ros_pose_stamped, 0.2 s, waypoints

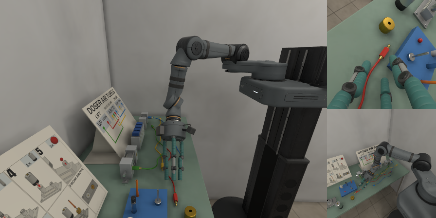R 511 312 48, 0 67 -74, 1 74 67, 42. Base. Camera 540 780 477, 2 -94 -34, -100 -2 1
pose: {position: {x: 0.5110, y: 0.3117, z: 0.0477}, orientation: {x: -0.004, y: -0.933, z: -0.359, w: 0.003}}
gripper: {position: 0.0423}
base: {forward: 0.0000, left: 0.0000, turn_left: 0.000}

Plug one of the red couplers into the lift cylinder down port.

pose: {position: {x: 0.5028, y: 0.3397, z: 0.0438}, orientation: {x: -0.125, y: -0.925, z: -0.356, w: -0.043}}
gripper: {position: 0.0202}
base: {forward: 0.0004, left: 0.0000, turn_left: 0.000}
